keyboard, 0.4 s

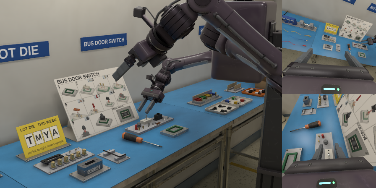R 12 528 1639, -50 65 -57, -75 0 67, 40. L -28 182 941, -55 64 53, 59 -16 79, 110. Base. Camera 1510, 0 26 97, 100 0 0

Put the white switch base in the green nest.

R> a1 f8 w1
